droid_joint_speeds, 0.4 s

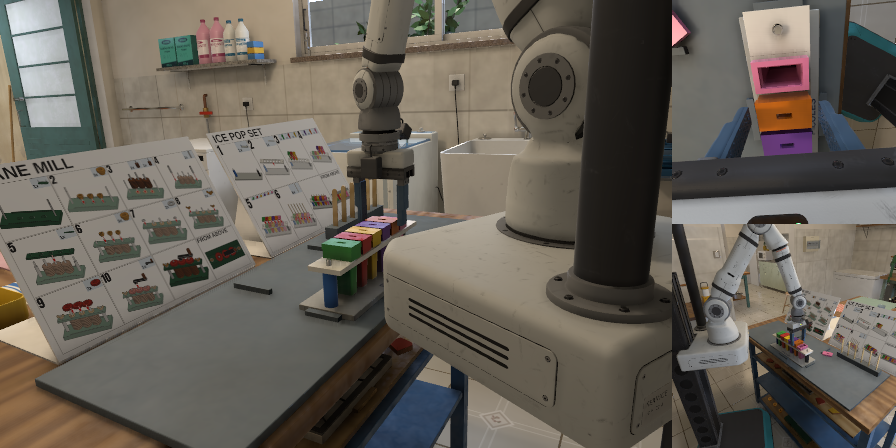R joints 0 27 133 -1 19 62, 439 -4 938, 0 0 -100, -88 -47 0, 68. Torso joints 588. Base. Camera -287 516 1171, 83 -49 -26, -52 -86 -5

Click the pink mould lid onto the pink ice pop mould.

[0.01, -0.10, -0.16, 0.00, 0.26, 0.43, 0.38, 0.000, 0.000, 0.000, 0.000]
